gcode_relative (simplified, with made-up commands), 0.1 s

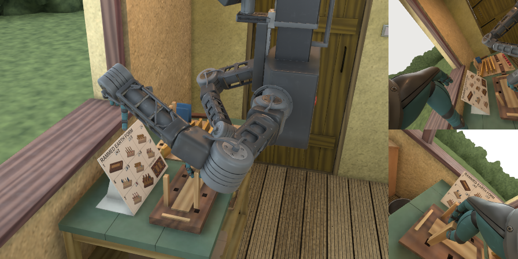R 309 63 218, 0 -4 -100, 100 2 0, 14, tips 16 31 124, 24 61 125, 5 59 126, -10 43 56. L 470 328 578, 13 -23 -96, -48 84 -26, 96, tips 15 12 123, 21 -106 124, 4 -106 125, -13 -107 122. Base. Camera -53 1332 1104, 25 -85 -46, -96 -28 0

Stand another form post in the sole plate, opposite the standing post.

T1 G91 G1 X-0.6 Y-0.9 Z-6.1 A0.0 B0.0 C0.5 S0.0
